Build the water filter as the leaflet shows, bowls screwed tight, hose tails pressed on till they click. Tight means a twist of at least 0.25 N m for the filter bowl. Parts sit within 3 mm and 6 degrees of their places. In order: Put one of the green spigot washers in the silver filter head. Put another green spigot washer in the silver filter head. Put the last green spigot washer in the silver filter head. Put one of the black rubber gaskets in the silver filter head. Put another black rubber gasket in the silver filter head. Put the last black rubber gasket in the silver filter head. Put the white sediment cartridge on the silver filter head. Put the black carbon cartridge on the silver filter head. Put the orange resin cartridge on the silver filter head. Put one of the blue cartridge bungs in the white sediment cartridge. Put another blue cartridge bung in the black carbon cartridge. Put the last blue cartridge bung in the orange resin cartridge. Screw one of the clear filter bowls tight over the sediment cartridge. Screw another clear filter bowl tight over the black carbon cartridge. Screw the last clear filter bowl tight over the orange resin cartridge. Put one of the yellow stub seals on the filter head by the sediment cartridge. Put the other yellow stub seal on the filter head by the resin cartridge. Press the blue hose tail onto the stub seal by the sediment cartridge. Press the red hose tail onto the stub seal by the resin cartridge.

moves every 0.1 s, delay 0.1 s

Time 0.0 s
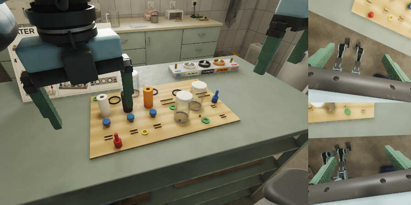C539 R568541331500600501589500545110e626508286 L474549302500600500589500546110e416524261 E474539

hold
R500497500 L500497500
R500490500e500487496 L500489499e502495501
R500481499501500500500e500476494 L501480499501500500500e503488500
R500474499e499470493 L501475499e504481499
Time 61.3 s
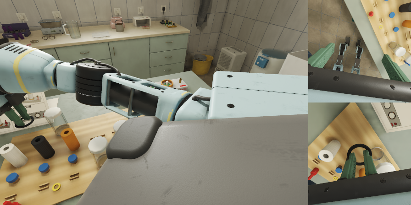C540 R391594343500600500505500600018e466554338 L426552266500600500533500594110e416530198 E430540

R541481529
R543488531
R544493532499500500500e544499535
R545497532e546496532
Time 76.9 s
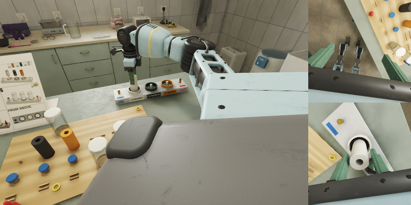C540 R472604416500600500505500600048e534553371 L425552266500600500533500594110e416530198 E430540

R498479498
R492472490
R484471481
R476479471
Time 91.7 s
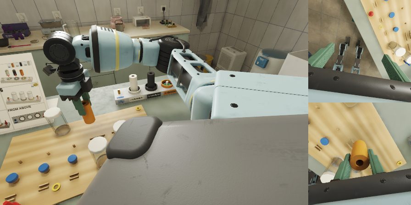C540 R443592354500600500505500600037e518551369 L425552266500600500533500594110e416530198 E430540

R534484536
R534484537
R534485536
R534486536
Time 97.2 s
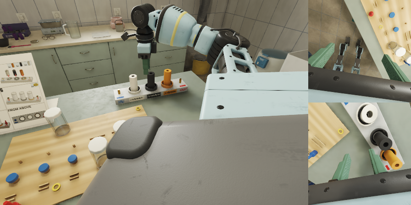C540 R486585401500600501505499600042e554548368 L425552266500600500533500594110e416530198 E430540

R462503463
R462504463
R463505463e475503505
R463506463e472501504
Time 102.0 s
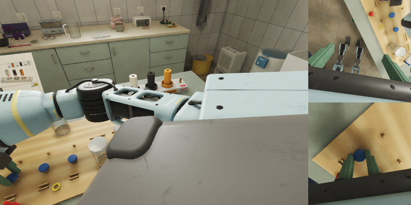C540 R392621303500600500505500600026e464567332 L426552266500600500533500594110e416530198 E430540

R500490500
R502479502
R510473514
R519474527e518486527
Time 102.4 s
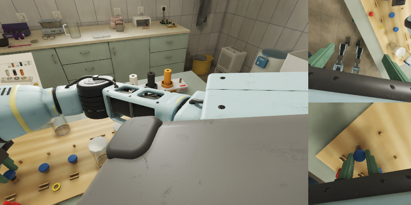C540 R394613305499600500505500600026e466564335 L426552266500600500533500594110e416530198 E430540

R525477536
R528481540
R529484542
R529485542
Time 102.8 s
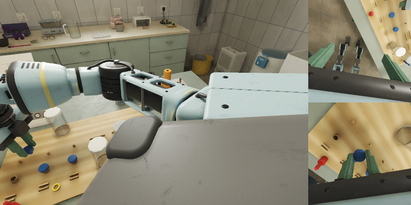C540 R406605323499600500505500600026e478560349 L425552266500600500533500594110e416530198 E430540

R529487542
R530488542e532492523
R530488542e534491521
R530488542e532493518
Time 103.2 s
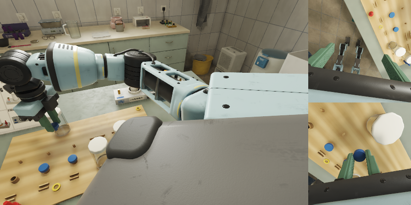C540 R419599342499600500505500600026e493557360 L425552266500600500533500594110e415530198 E430540

R530489542e533494516
R530490543e532493514
R529489543
R530490543
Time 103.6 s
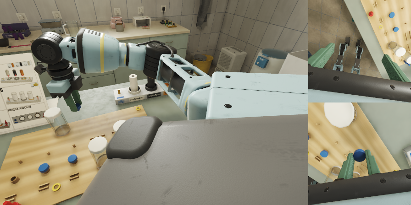C540 R432594361499600500505500600026e507554367 L425552266500600500533500594110e416530198 E430540

R530490543
R530491543
R530492542
R531492542
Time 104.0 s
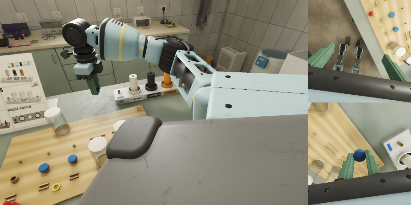C540 R445590380499600500505500600026e520552370 L425552266500600500533500594110e416530198 E430540

R531492543
R530492543
R530493543e515492501
R530494542500500500500
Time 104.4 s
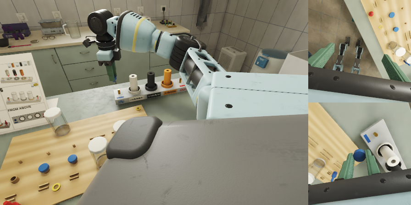C540 R458587399500600500505500600026e527550371 L425552266500600500533500594110e416530198 E430540

R529495540
R526498537
R519503526
R510506514
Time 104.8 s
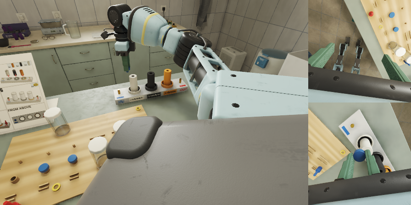C540 R469586415499600500505500600026e530549371 L425552266500600500533500594110e416530198 E430540

R504505506
hold
hold
hold
R504507500499500499500
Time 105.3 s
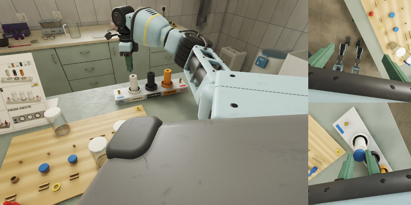C540 R470587417500600500505500600026e530549371 L425552266500600500533500594110e416530198 E430540

R508513499
R506515500
R503514500
R500513500
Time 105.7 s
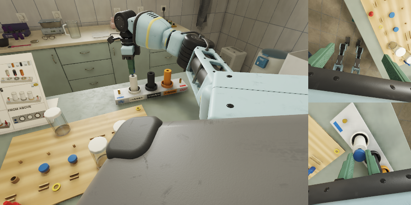C540 R472593416500600500505500600026e533551371 L425552266500600500533500594110e415530198 E430540

R499511500
R500506500
hold
hold
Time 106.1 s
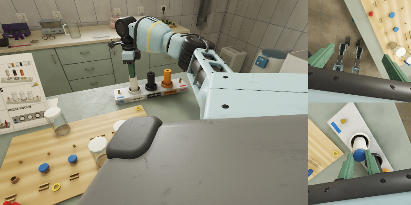C540 R472596416500600499505501600026e533552371 L425552266500600500533500594110e416530198 E430540

hold
R500500500500500500515
R500500500500500500512
hold
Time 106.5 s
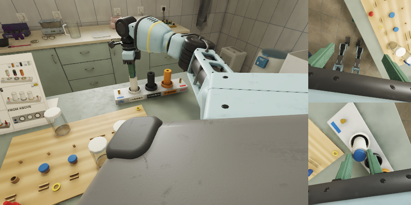C540 R472596416500600499505501600041e533552371 L425552266500600500533500594110e416530198 E430540

hold
hold
hold
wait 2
R499491499
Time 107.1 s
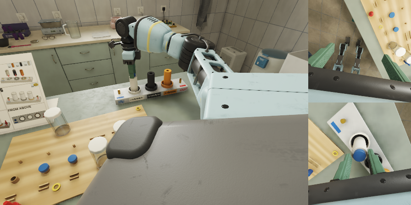C540 R472596416500600499505501600038e533552371 L425552266500600500533500594110e416530198 E430540

R497482496
R490479483
R482481470500500500504
R476488462
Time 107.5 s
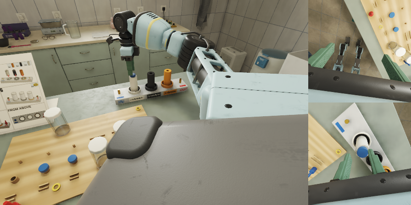C540 R469589411500600500505500600038e532550371 L425552266500600500533500594110e416530198 E430540

R474495458e495498500
R474500456500500500500
R474502456
R474505456
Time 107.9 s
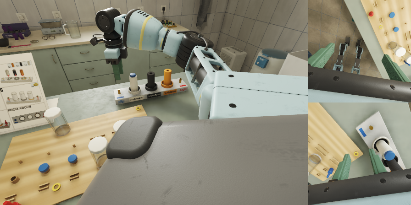C540 R459587392500600500505500600042e529550371 L425552266500600500533500594110e416530198 E430540

R473506457
R473507457
R474508457
R475508457e478501497
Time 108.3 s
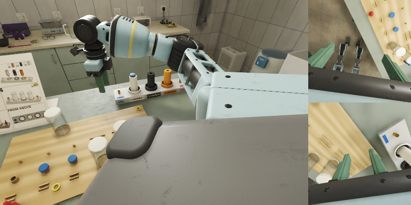C540 R447590373500600500505500600042e521553370 L425552266500600500533500594110e416530198 E430540

R474509457500501500500
R474509457
R474510457
R475511457
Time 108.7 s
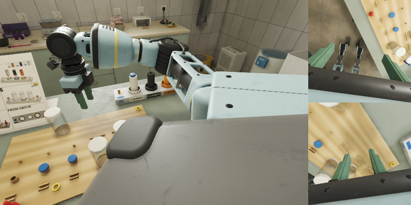C540 R436594353501600500506500600042e508554367 L426551266500600500533500594110e416530198 E430540

R475512457
R475512457
R474513457500500501500e467505484
R474513458e467504482
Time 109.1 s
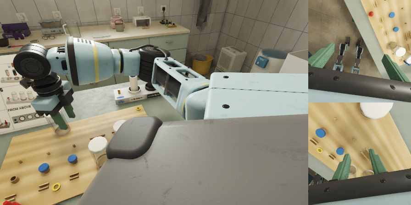C540 R425599334501600500506500600042e494558361 L426551266500600500533500594110e416530198 E430540

R475513459e468506480
R477515461e470508479
R480515465
R487514476
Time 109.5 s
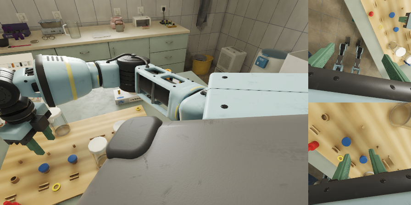C540 R415605316500600500506500600042e480561351 L425552266500600500533500594110e416530198 E430540

R493512488
R497507495
hold
R500500500
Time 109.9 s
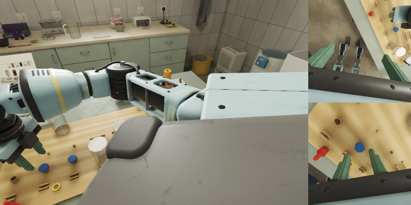C540 R412610311500600500506500600042e478563349 L425552266500600500533500594110e416530198 E430540

hold
R500501501
R500507501501499500500
R501515501
R501521500
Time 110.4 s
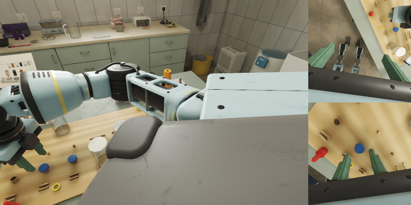C540 R412613311500600501505499600042e478564349 L425552266500600500533500594110e416530198 E430540

R501523500
R501518500500499500500
R501512500
R500506500
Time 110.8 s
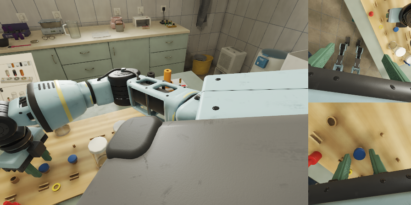C540 R412621311500600500504500600042e479568349 L425552266500600500533500594110e416530198 E430540

hold
hold
R500500500500500500478
hold
hold
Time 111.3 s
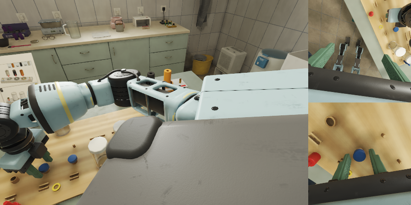C540 R412621311500600500504500600033e479568349 L425552266500600500533500594110e416530198 E430540

hold
hold
R500500500500500500493
R500500500500500500504
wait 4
R500490500
R501479503
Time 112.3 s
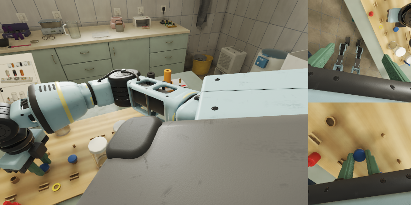C540 R412620311500600500504500600026e479568349 L425552266500600500533500594110e416530198 E430540

R510473514e510484512
R520473527
R526477536
R529482540
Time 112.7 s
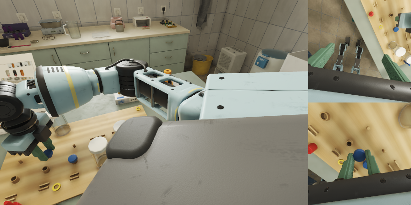C540 R419609322499600501504499600026e488562357 L425552266500600500533500594110e415530198 E430540

R529484541
R530485541
R530486542
R530487543e537490514
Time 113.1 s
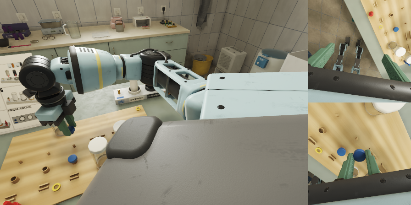C540 R433602340500600501504499600026e504559365 L425552266500600500533500594110e415530198 E430540

R531488542e538489512
R531489542e537490509
R531489542500501499500
R531489542
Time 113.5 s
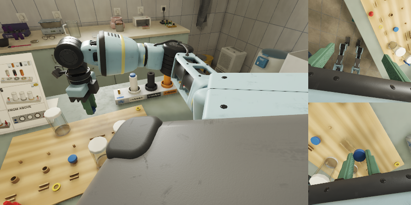C540 R446597359500600501505499600026e521554370 L425552266500600500533500594110e415530198 E430540

R531490542
R531490542500500500500
R531491542
R531491543
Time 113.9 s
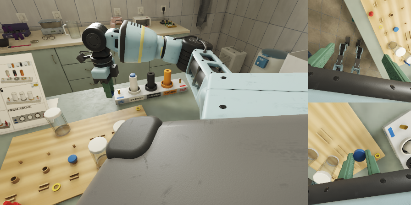C540 R459592378500600500505500600026e535552371 L425552266500600500533500594110e415530198 E430540

R531491542
R531491542
R531492543500500500500
R531493542
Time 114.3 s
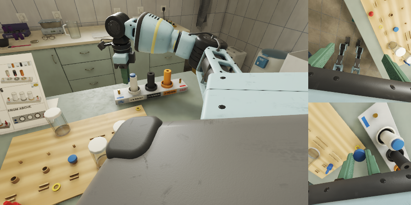C540 R473589397500600500505500600026e543550370 L425552266500600500533500594110e415530198 E430540

R531493542
R531493542
R530495540
R526498537
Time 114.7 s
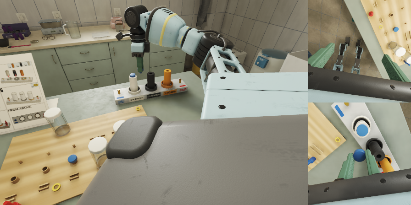C540 R486586416500600500505500600026e545549370 L425552266500600500533500594110e415530198 E430540

R518503526
R510506514
R504505506
hold
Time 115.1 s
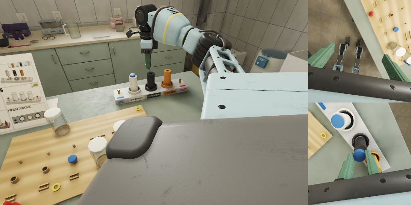C540 R492587424500600501505499600026e544550370 L425552266500600500533500594110e415530198 E430540

hold
hold
R505507499499501500500
R509515499
R507516500499500500500
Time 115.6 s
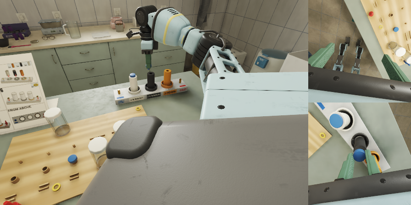C540 R493590424500600500506500600026e547550370 L425552266500600500533500594110e416530198 E430540

R502514500
R500512500
R499510499
R500506500
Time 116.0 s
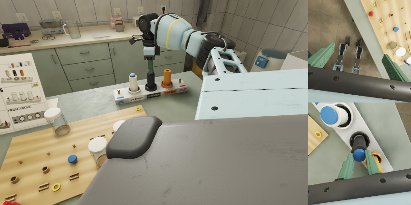C540 R494596424500600499505501600026e547550370 L425552266500600500533500594110e416530198 E430540

hold
R500500500
hold
R500500500500500500514
R500500500500500500512
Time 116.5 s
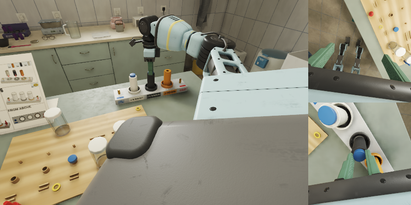C540 R494597424500600499505501600026e547550370 L425552266500600500533500594110e415530198 E430540

hold
hold
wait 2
R499491499
R497482496
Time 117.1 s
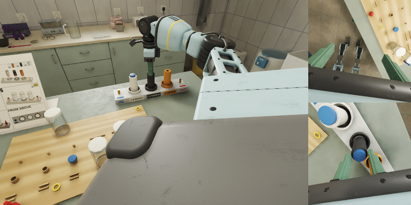C540 R494596424500600499505501600038e547550370 L425552266500600500533500594110e415530198 E430540

R490479484
R481481470500500500504
R476488462
R474495459
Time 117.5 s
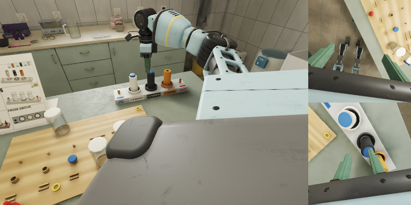C540 R488588414500600500505500600042e549549369 L425552266500600500533500594110e415530198 E430540

R473500457500500500500
R472503456
R472505456
R472506457
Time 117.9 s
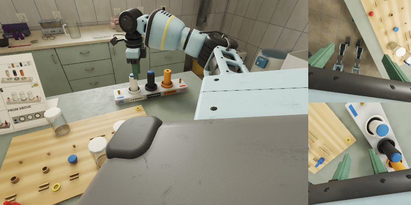C540 R477588395500600500505500600042e547550370 L425552266500600500533500594110e415530198 E430540

R473506457
R473507457
R473509457500500500500e480505502
R472510457e476504502
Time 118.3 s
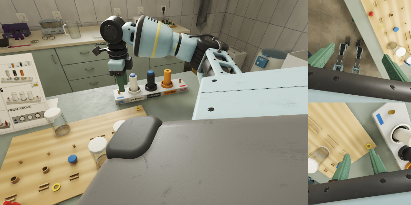C540 R465591376500600500505500600042e539553371 L425552266500600500533500594110e415530198 E430540

R473509458
R474510458
R473510457
R473512457
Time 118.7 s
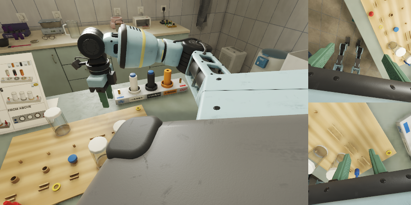C540 R454595356500600500505500600042e526556370 L425552266500600500533500594110e416530198 E430540

R474512458
R474512458
R474513458
R474514458e463509488
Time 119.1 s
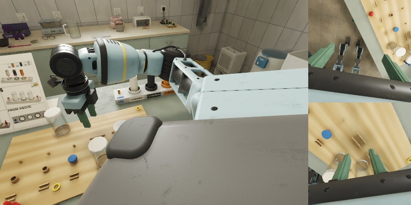C540 R442600337500600500505500600042e509561367 L425552266500600500533500594110e416530198 E430540

R476515461501500501500e465508486
R479514466e470509486
R486515476e480509489
R492512487e490506494
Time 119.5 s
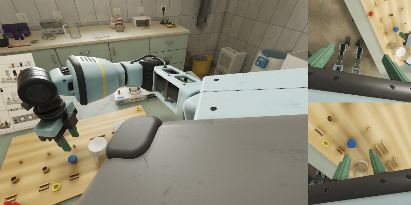C540 R433607321500600501505499600042e496565361 L425552266500600500533500594110e416530198 E430540

R497507495
hold
hold
hold
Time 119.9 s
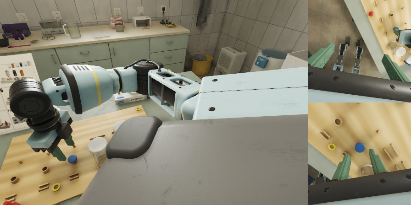C540 R431610319500600501505499600042e495566360 L425552266500600500533500594110e415530198 E430540

R500508501
R501516501499500499500
R502521501
R501522500
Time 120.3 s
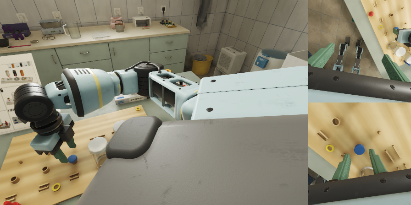C540 R432616319501600500506500600042e496569360 L425552266500600500533500594110e415530198 E430540

R501519500
R500512500
R500506500
hold
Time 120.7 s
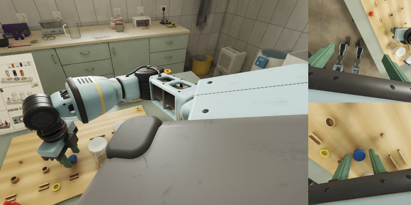C540 R432622319501600500505500600042e497571360 L425552266500600500533500594110e415530198 E430540

hold
R500500500500500500478
hold
hold
hold
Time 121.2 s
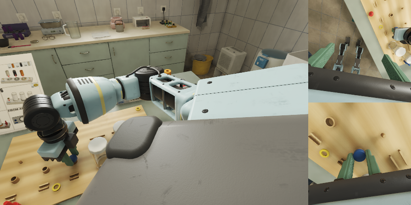C540 R432622319501600500505500600026e497571360 L425552266500600500533500594110e415530198 E430540

hold
R500500500500500500493
R500500500500500500504
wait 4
R500489500
R501479503
R510474514
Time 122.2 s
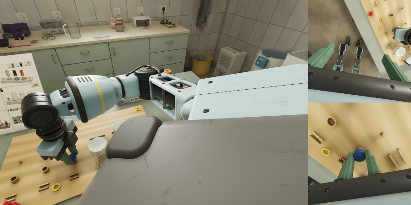C540 R432617320500600500505500600026e497570360 L425552266500600500533500594110e415530198 E430540

R521474527
R526476536
R529481539
R531484540e543483514
